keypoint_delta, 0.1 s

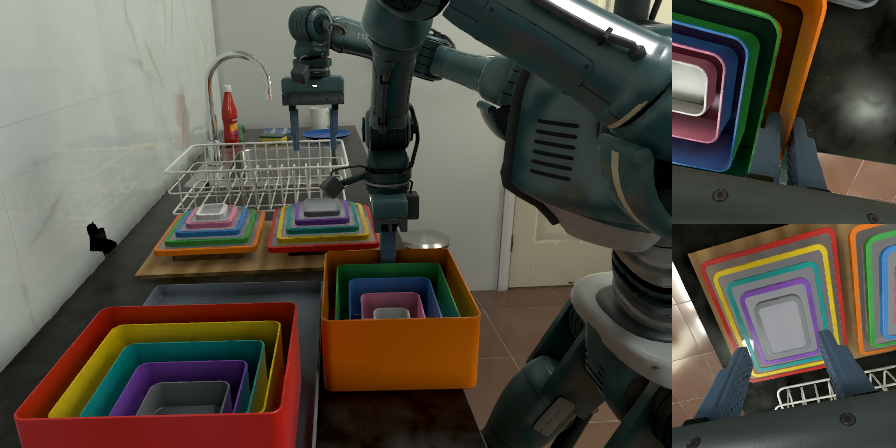R -45 200 1026, -1 100 0, -100 -1 -2, 58. L 68 342 776, 0 100 0, 0 0 100, 8. Base. Camera 415, -1 33 94, 100 3 0

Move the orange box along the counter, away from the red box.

R500500500 L500481501498500505498500495
